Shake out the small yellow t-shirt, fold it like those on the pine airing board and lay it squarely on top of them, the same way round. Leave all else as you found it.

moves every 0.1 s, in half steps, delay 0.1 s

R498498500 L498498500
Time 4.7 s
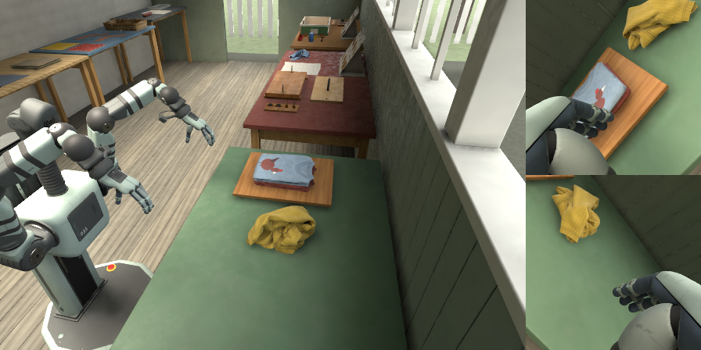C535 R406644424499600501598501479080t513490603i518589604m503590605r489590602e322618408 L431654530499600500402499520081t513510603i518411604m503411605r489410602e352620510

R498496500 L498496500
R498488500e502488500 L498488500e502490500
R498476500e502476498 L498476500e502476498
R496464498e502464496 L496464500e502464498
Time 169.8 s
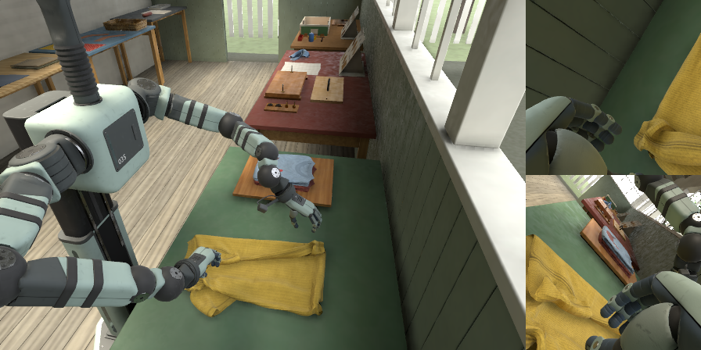C535 R457676393513594532535466587020t513523604i518556605m503556605r489556602e397595326 L528678437513599500408512536044t513489604i518432605m503432605r490432602e466625507

L529530531481486510500
L525540524485486510500
L522548516489488509500
L515548511493490509500
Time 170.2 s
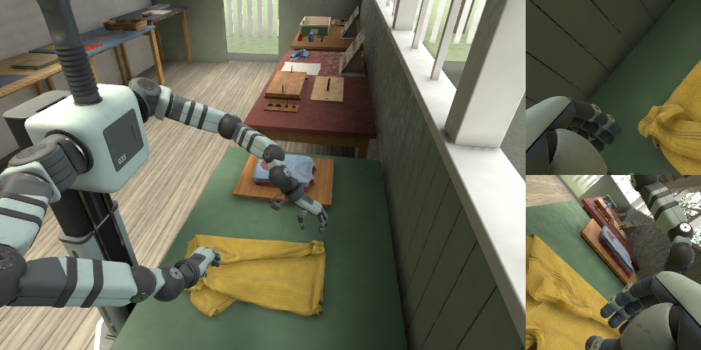C535 R457676393513594532535466587020t513523604i518556605m503556605r489556602e397595326 L534686442506599488403509524044t513489604i518432605m503432605r490432602e465628509

L511540505495492507500
L503524492
L496508480502500500500
L493498473
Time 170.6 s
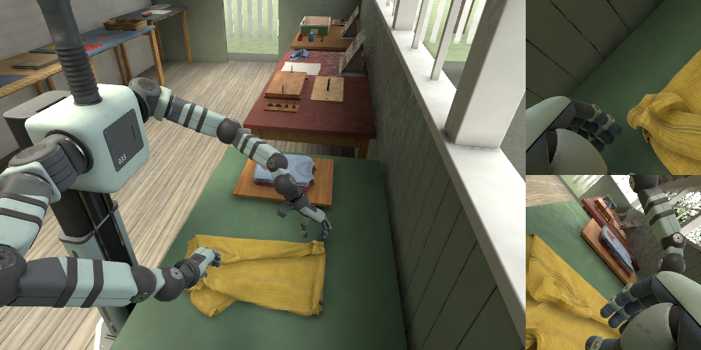C535 R457676393513594532535466587020t513523604i518556605m503556605r489556602e397595326 L536694441502599486402505520044t513489604i518432605m503432605r490432602e464630505

L491496469502500500500e499504466
L490500465504500500500
L490502461504500498500
L492498459504502498500
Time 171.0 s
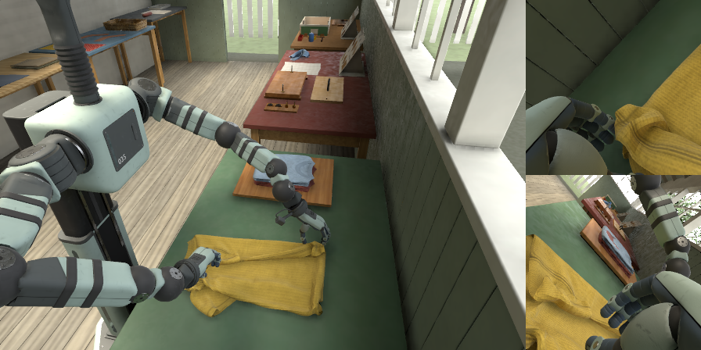C535 R457676392513594532535466587020t513523604i518556605m503556605r489556602e397595326 L535694434503599488402505520044t513489604i518432605m503432605r490432602e464630498

L490498461506504497500
L490500461508504495500
L490500461508504495500
L490498463506506495500
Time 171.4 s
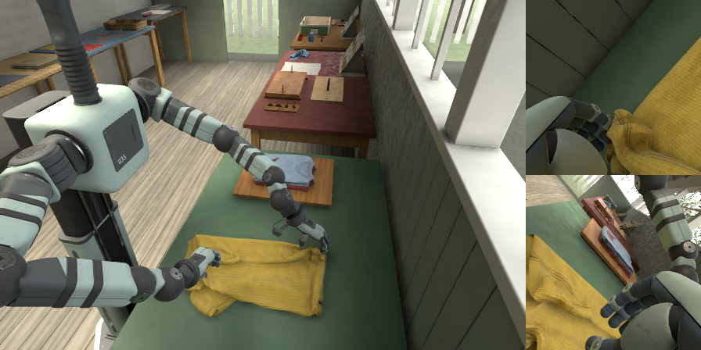C535 R457676392513594532535466587020t513523604i518556605m503556605r489556602e397595326 L534695425505600493403506523044t513489604i518432605m503432605r490432602e464629489

L490500465506508497500
L491500467504508498500
L491500469504508496500
L491500475504506496500
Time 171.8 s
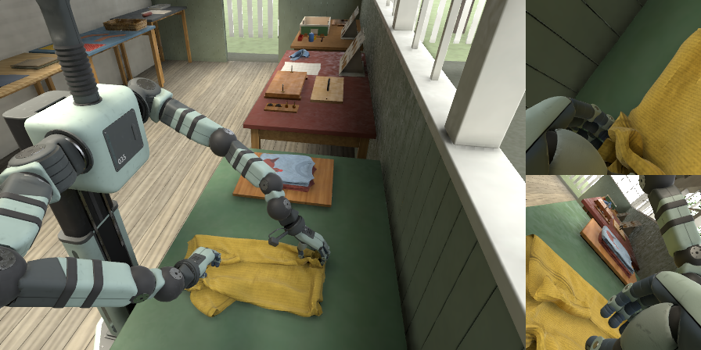C535 R457676392513594532535466587020t513523604i518556605m503556605r489556602e397595326 L532695417507600496404508529044t513489604i518432605m503432605r490432602e462627480

L492500479504506498500
L494498481502506498500
L494498484502506498500
hold
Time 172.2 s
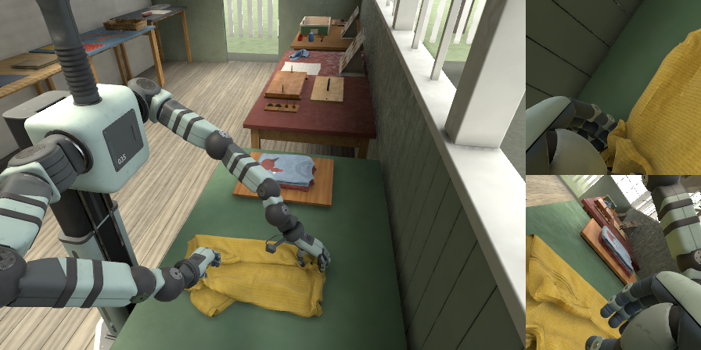C535 R457676392513594532535466587020t513523604i518556605m503556605r489556602e397595326 L532695411509600498406509533044t513489604i518432605m503432605r490432602e460626473

L494498503500500500500
hold
hold
hold
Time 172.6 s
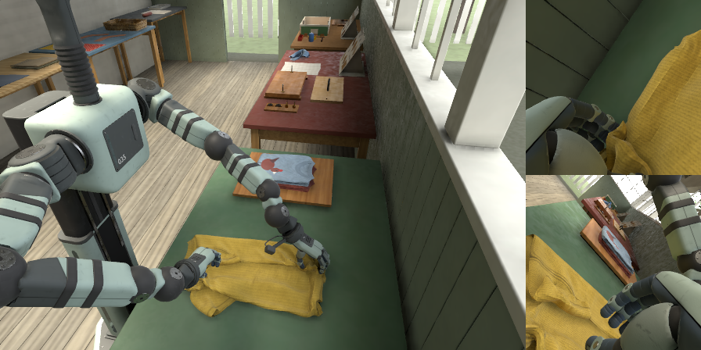C535 R457676393513594532535466587020t513523604i518556605m503556605r489556602e397595326 L531695411509600498406509534044t513489604i518432605m503432605r490432602e460625472

hold
L496482500
L494464499e508496517
L492452501498500498500
L490452503
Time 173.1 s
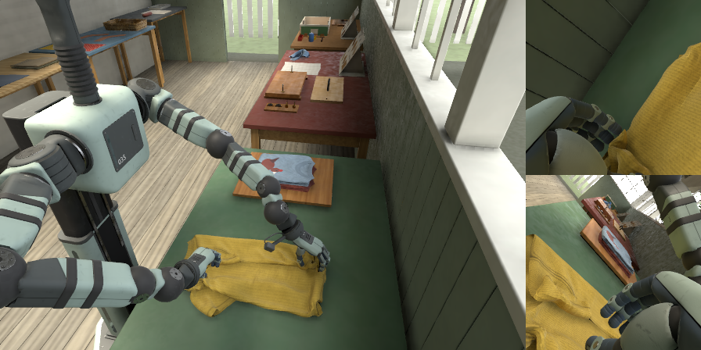C535 R457676392513594532535466587020t513523604i518556605m503556605r489556602e397595326 L531691410509600498406509534044t513489604i518432605m503432605r490432602e461625474

L492454503500500498500
L493460507500502498500
L491464515500504498500
L495468529500504498500
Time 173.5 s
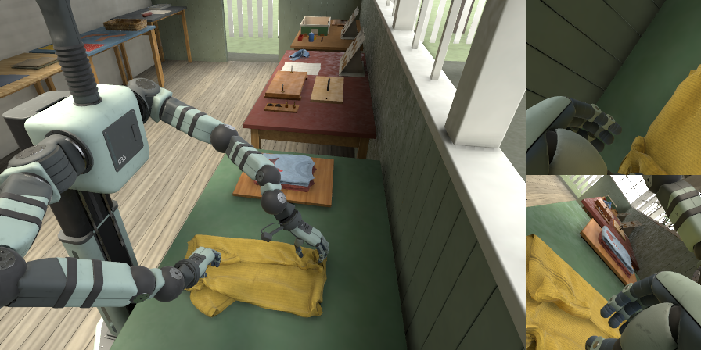C535 R457676392513594532535466587020t513523604i518556605m503556605r489556602e397595326 L529682411511599498407511535044t513489604i518432605m503432605r490432602e464623480

L496470543500504498500
L498472557500504498500
L499472570500506498500e509502569
L502474582500506500500e504502576
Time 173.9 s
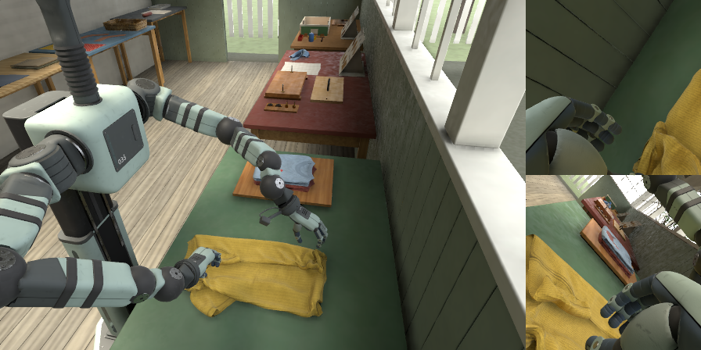C535 R457676392513594532535466587020t513523604i518556605m503556605r489556602e397595326 L529675420512599497408512538044t513489604i518432605m503432605r490432602e467622491

L503478590500506500500e500498580
L504478596502506498500e497494585
L504480598502506498500e492492583
L506482596500506498500e488488580
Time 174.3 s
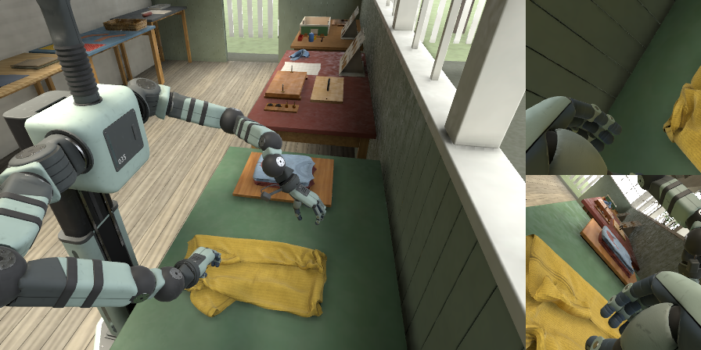C535 R457676392513594532535466587020t513523604i518556605m503556605r489556602e397595326 L530671440513599498410513542044t513489604i518432605m503432605r490432602e467622510

L505482588500508500500e485488572
L504484580502510500500e484488562
L504484574502512498500e482488556
L505484572502512498500e481486552
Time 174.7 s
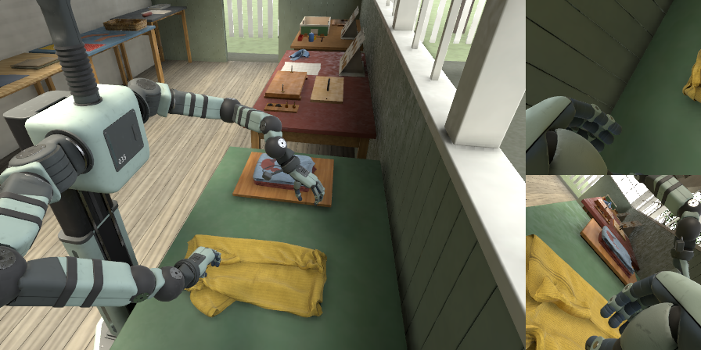C535 R457676393513594532535466587020t513523604i518556605m503556605r489556602e397596326 L531667458514599497413514548044t513489604i518432605m503432605r490432602e464620526

L505486570502514498500e481486548
L505486568502514498500e482486542
L505486564502512500500e482486538
L504486562502512500500e483486532
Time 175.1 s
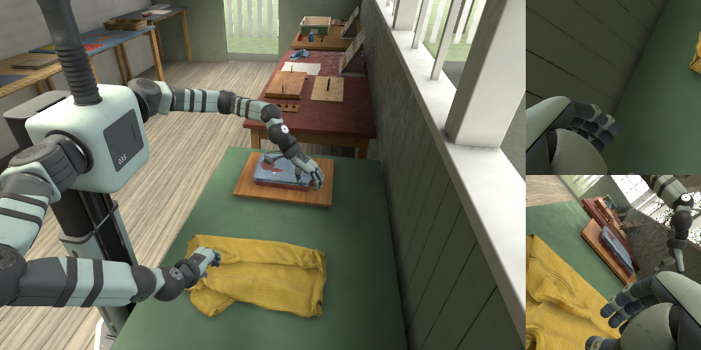C535 R457676393513594531535466587020t513523604i518556605m503556605r489556602e397596326 L533664473515599497419514557044t513489604i518432605m503432605r490432602e459617537

L504488560502512498500
L504490556502512498500
L503492552502512498500
L503492550502510500500
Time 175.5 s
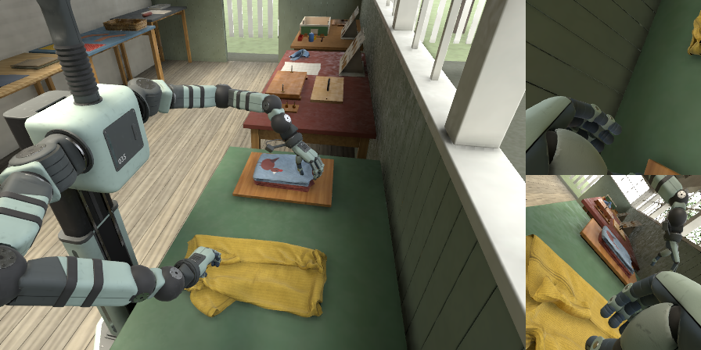C535 R457676393513594531535466587020t513523604i518556605m503556605r489556602e397595326 L534662486516599497425514564044t513489604i518432605m503432605r490432602e455614545

L503494546500510500500
L502496542500508498500
L504496538502508498500
L503496534502508500500
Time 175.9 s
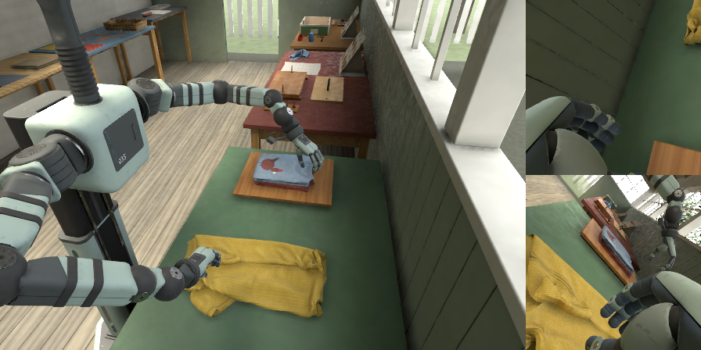C535 R457676393513594531535466587020t513523604i518556605m503556605r489556602e397595326 L535661495517598496429515569044t513489604i518432605m503432605r490432602e453611549

L501496530502506500500
L500498524500504500500
L499498514500504500500e502508496
Le502506496
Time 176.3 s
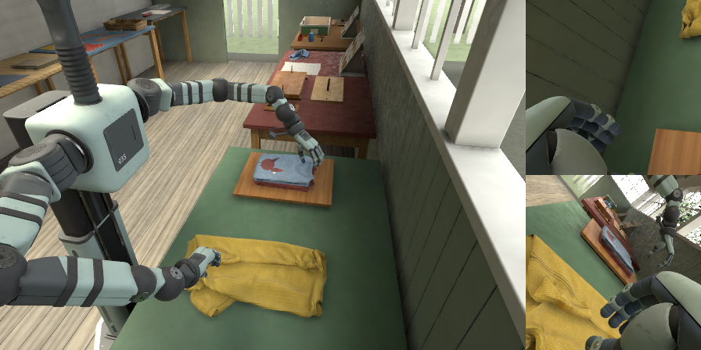C535 R457676393513594531535466587020t513523604i518556605m503556605r489556602e397595326 L536660501517598496433514572044t513489604i518432605m503432605r490432602e452609550

L498500500
hold
B501500500
B508500500
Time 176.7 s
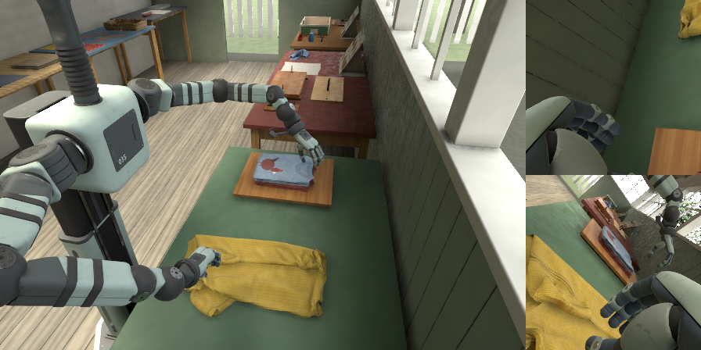C535 R457676393513594531535466587020t513523604i518556605m503556605r489556602e397596326 L536660501517599496433514573044t513489604i518432605m503432605r490432602e452610550

B519500500
B529500500
B532500500
B526500500
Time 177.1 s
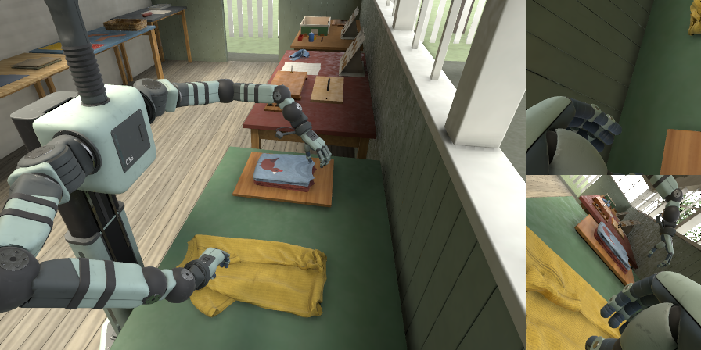C535 R466675391513594531535466587020t513523604i518556605m503556605r489556602e404596324 L544660500517598496433514573044t513489604i518432605m503432605r490432602e459610548

B513500500
hold
hold
hold
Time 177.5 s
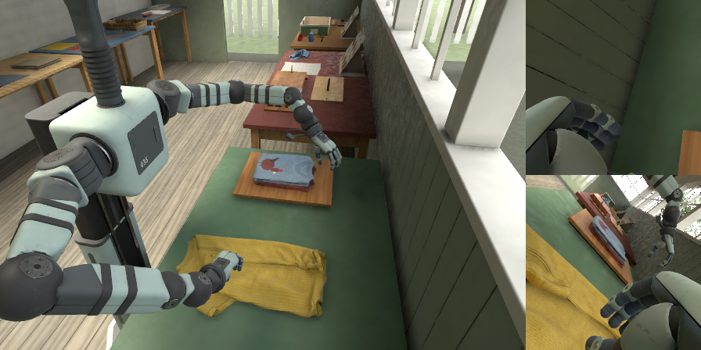C535 R471676390513594531535466587020t513523604i518556605m503556605r489556602e410596322 L550660498517599496433514573044t513489604i518432605m503432605r490432602e466610547

hold
hold
hold
hold
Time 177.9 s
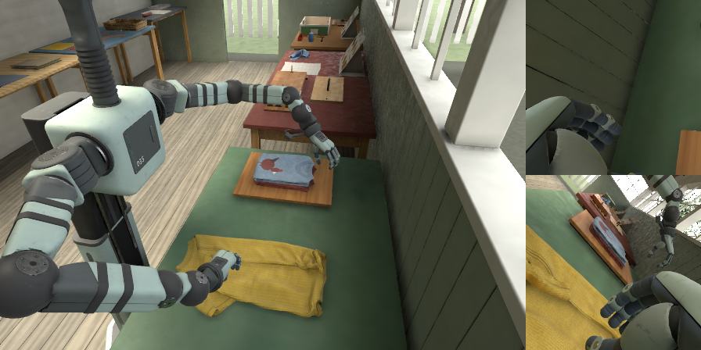C535 R471676390513594532535466587020t513523604i518556605m503556605r489556602e411596323 L550661498516599496433514573044t513489604i518432605m503432605r490432602e466610547

R492496501500500500500
hold
R498500498t500498500i500501500m500502500r500502500
R489504493496506502500t500495500i500505500m500505500r500505500
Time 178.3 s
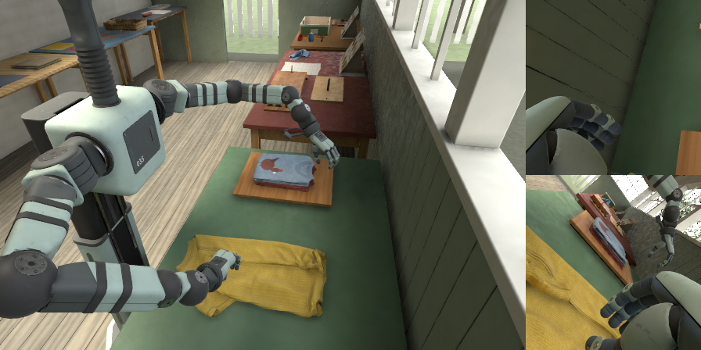C535 R470675390513594532535466587020t513523604i518556605m503556605r489556602e410596323 L549660499517598496433514573044t513489604i518432605m503432605r490432602e466610547

R476510484490514505500t500492500i500508500m500509500r500508500
R461512476485522508500t500491500i500509500m500509500r500509500
R453516469483526512500
R450518467481528512500
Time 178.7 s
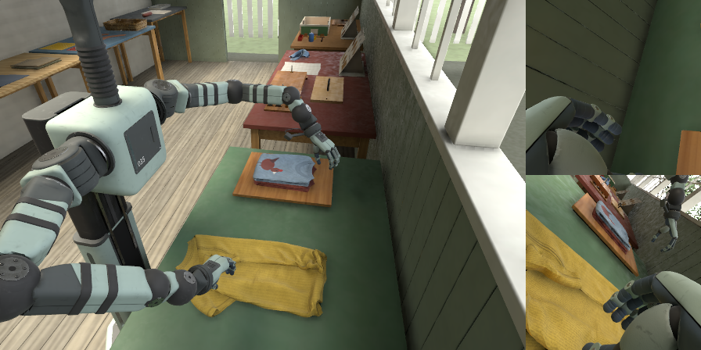C535 R465678385511597522547475585037t513515605i518564605m503565605r489565602e404595321 L550661498517599496433514573044t513489604i518432605m503432605r490432602e466610547

R453518469481528512500
R461516474483524510500
R468512479487520509500
R480506486492512505500
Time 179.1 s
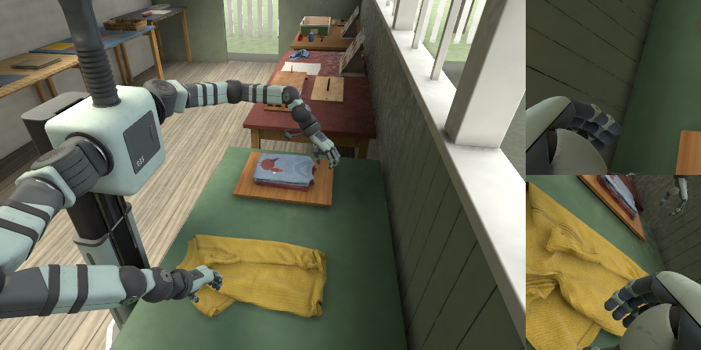C535 R455682379506600508564490576041t513512605i518566605m503566605r489567602e392597320 L550660499517599496433514573044t513489604i518432605m503432605r490432602e466610547

R491502495
hold
hold
hold
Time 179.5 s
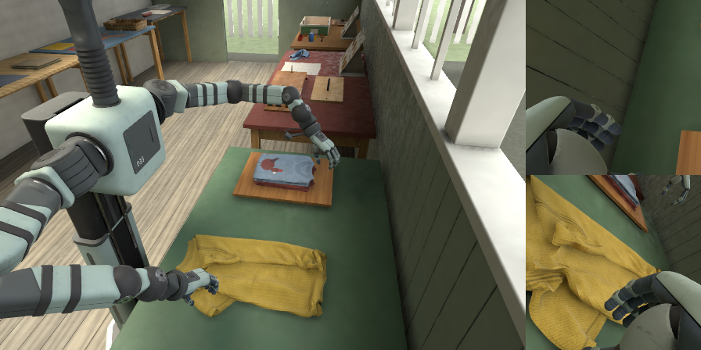C535 R454683377505600505567493574041t513512605i518566605m503566605r489567602e389598320 L550660499517599496433514573044t513489604i518432605m503432605r490432602e466610547

hold
R498498498
hold
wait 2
R502506498500498500500t500504500i500497500m500497500r500497500
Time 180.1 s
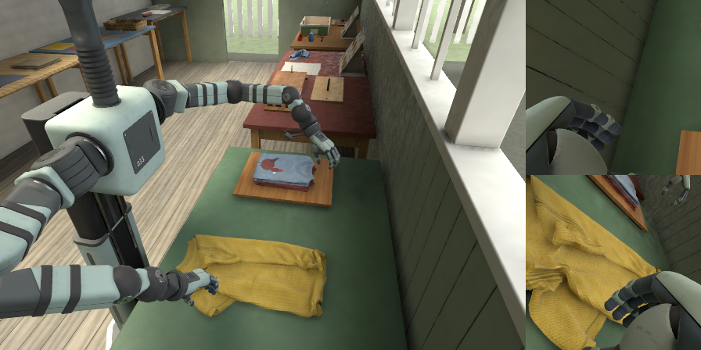C535 R454682377505600505567493574041t513512605i518566605m503566605r489567602e389598320 L550660498517599496433514573044t513489604i518432605m503432605r490432602e466610547

R506512497500494500500t500506500i500498500m500498500r500496500
R506520497500490500500t501518497i500491499m500495499
R506526497502490498500t500501500i500498500m500498500
R506530497502490498500
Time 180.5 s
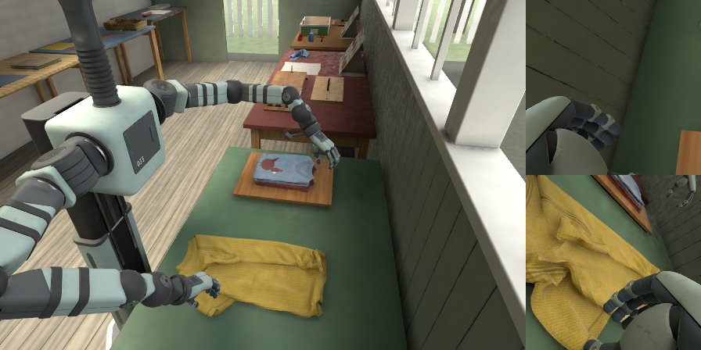C535 R455686376505600506563493578026t513523604i518561605m503563605r489563602e393597320 L550661499517599496433514573044t513489604i518432605m503432605r490432602e466610547

R504534498502490498500
R502538498500492500500
R500540498
R500538500500498500500
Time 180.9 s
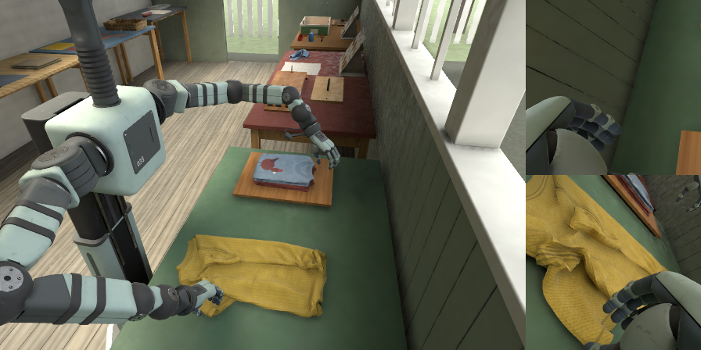C535 R456694376505600507557491581033t513517604i518562605m503563605r489563602e401598321 L550660498517599496433514573044t513489604i518432605m503432605r490432602e466610547

R498530500
R498516500
hold
hold
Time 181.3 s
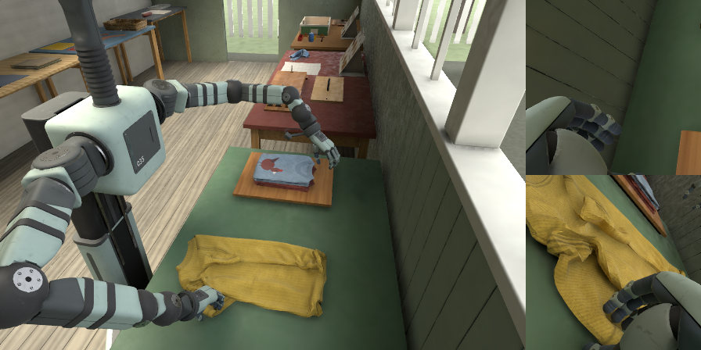C535 R457698376505600507557491582033t513516604i518562605m503562605r489563602e405600321 L550660499517598496433514573044t513489604i518432605m503432605r490432602e466610547

hold
Rt500501500i500499500m500498500r500498500
Rt500504500i500496500m500495500r500495500
Rm500495500r500495500
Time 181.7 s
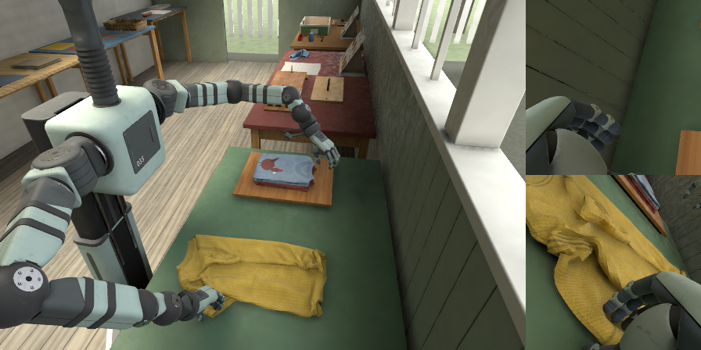C535 R457699376505600507557492582033t513516604i518562605m503562605r489562602e406600322 L550661499517599496433514573044t513489604i518432605m503432605r490432602e466610547

Ri500495500m500495500r500495500
Rt500504500i500496500m500495500r500495500
Rt500505500i500496500m500495500r500495500
Ri500496500m500495500r500495500
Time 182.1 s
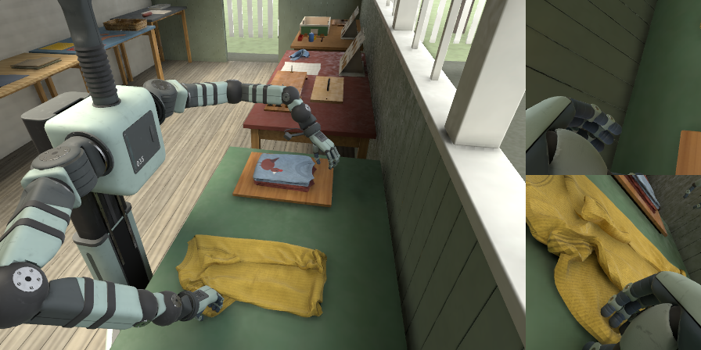C535 R456699376505600507557492582026t513517604i518556605m503555605r489556602e406600322 L550660499517598496433514573044t513489604i518432605m503432605r490432602e466610547

Rt500505500i500495500m500495500r500495500
Rt500506500i500495500m500495500r500495500
Rt500507500i500495500m500495500r500495500
Ri500495500m500494500r500495500
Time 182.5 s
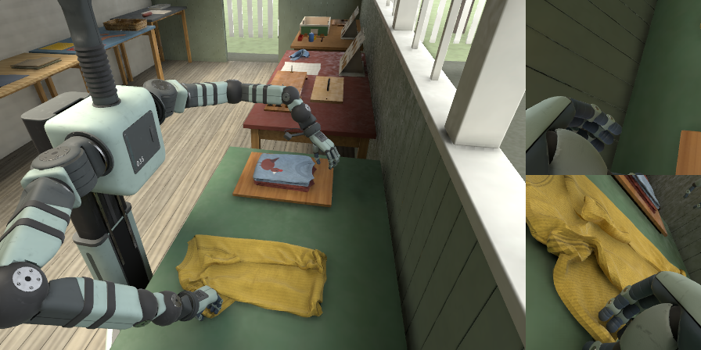C535 R456698376505600507557492582020t513518605i518551605m503549605r489550602e406600322 L550660499517598496433514573044t513489604i518432605m503432605r490432602e466610547

Rt500509500i500495500m500494500r500495500
Rt500510499i500495500m500494500r500494500
Rt500511499i500495500m500494500r500494500
Rt500511499i500494500m500494500r500494500
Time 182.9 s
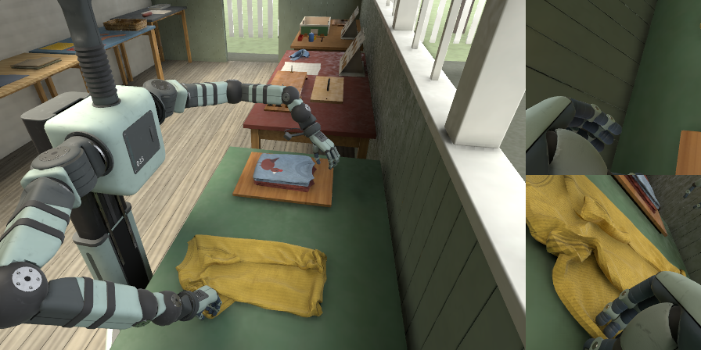C535 R456698376505600507557492582010t513521605i518545606m503543606r489543603e406600321 L550660499517598496433514573044t513489604i518432605m503432605r490432602e466610547

Ri500494499
Rt500508499i500495498
Rt500508499
Rt500508499
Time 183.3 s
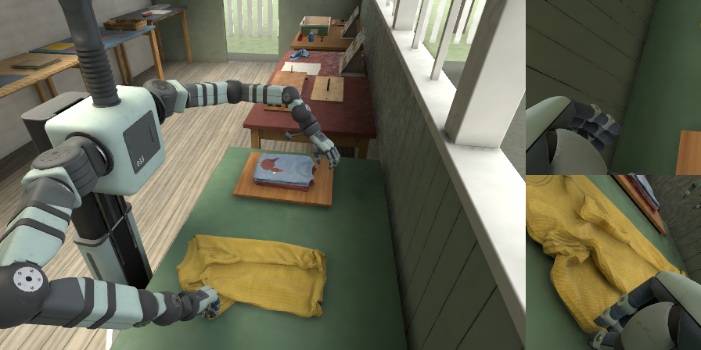C535 R457699376505600507557491582000t513528605i518540605m503538606r489539602e406600322 L550660499517599496433514573044t513489604i518432605m503432605r490432602e466610547

hold
Rt501517494i499493497m501496497
Rt503529486i498485493m501492495
Rt505538477i497479489m502489492
hold
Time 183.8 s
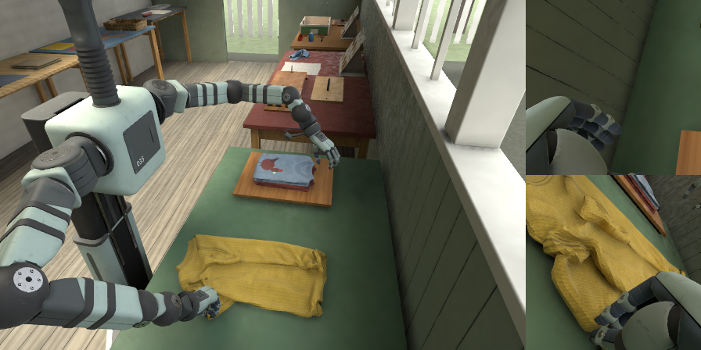C535 R457699376505600507557491582000t513531605i518541605m504538606r489538602e406600322 L550660499517599496433514573044t513489604i518432605m503432605r490432602e466610547

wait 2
Ri497478488
Rm502489494
hold
R496502498
R491494491t506536478
R486486481
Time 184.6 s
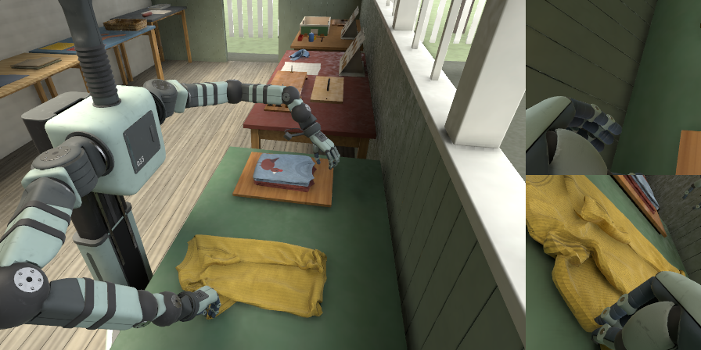C535 R457699376505600507557491582000t512532604i518541605m503538605r489538602e405600322 L550660499517599496433514573044t513489604i518432605m503432605r490432602e466610547

R481476476m502489493
R477468474
R475468476498498500500
R480470480496498502500
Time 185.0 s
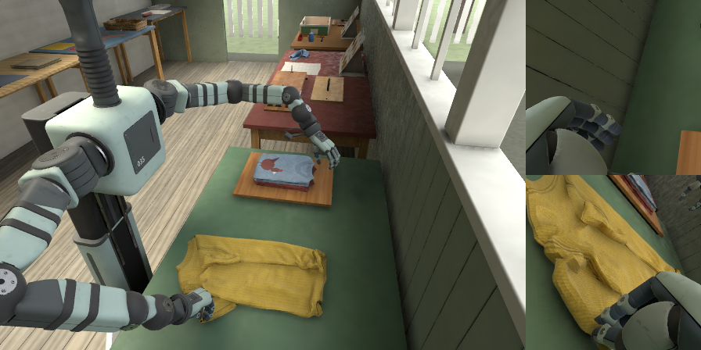C535 R453694371505600507557491582000t513533604i518541605m503538605r489538602e396599320 L550660498517599496433514573044t513489604i518432605m503432605r490432602e466610547

R484474486496498502500
R487480489496498502500
R491490493
hold
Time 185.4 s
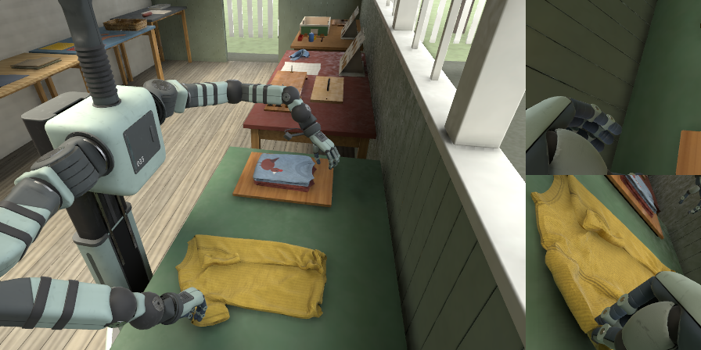C535 R449689368503600505556494583000t513533604i518541605m503538605r489538602e387599320 L550660499517599496433514573044t513489604i518432605m503432605r490432602e466610547

hold
hold
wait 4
R499490508496496502500
R499480514490494503500
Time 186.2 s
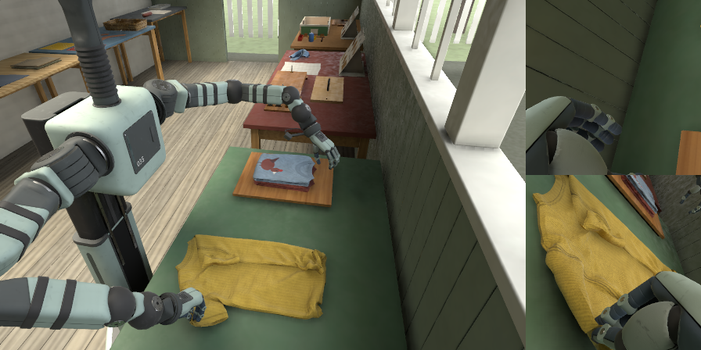C535 R449689367503600504556495583000t513533604i518541605m503538605r489538602e386599320 L550660498517599496433514573044t513489604i518432605m503432605r490432602e466610547

R502474518486494503500
R502474522486494503500
R503474526486492505500
R505474530484492506500e551476503
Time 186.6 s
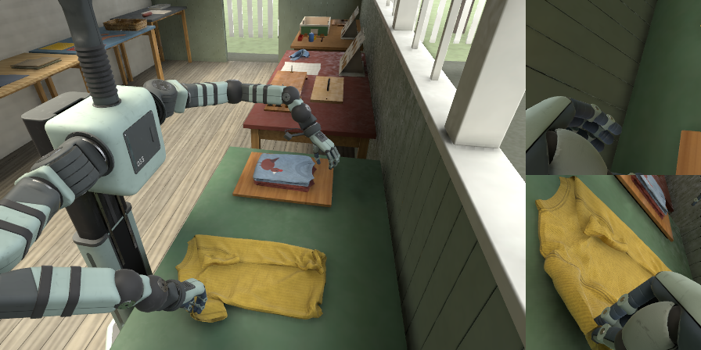C535 R450684371500600496552503585000t512533604i518541605m503538605r489538602e390596320 L550660499517599496433514573044t513489604i518432605m503432605r490432602e466610547

R505474534482490506500e563470508
R506474538482490506500e574468515
R508474543482490506500e585460522
R507478548481490506500
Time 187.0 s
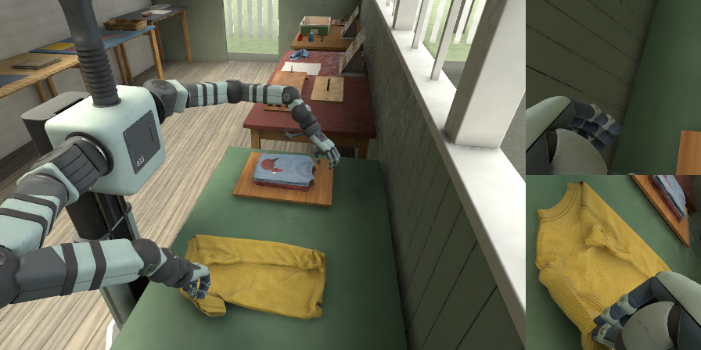C535 R452678377497599483545516588000t512533604i518541605m503538605r489538602e403590321 L550660498517599496433514573044t513489604i518432605m503432605r490432602e466610547

R509480549481490508500
R509484553481490508500
R510490557481490506500
R508496557479488506500
